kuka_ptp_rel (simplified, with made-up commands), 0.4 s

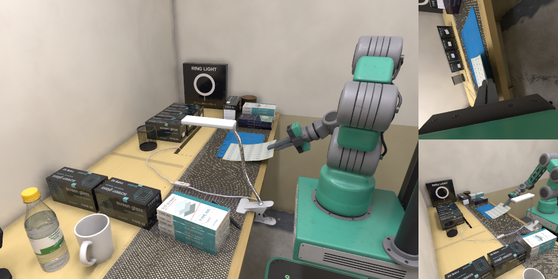R joints 102 -22 64 107 -64 23 21, 293 -287 42, 84 -3 -54, -54 0 -84, 2. Torso joints 374. Camera 228 710 549, 29 -85 -43, -95 -31 -2

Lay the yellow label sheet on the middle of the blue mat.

PTP_REL {A1 -9.94, A2 -8.46, A3 -10.56, A4 3.23, A5 4.45, A6 4.31, A7 16.52}
GRIP(0.0)
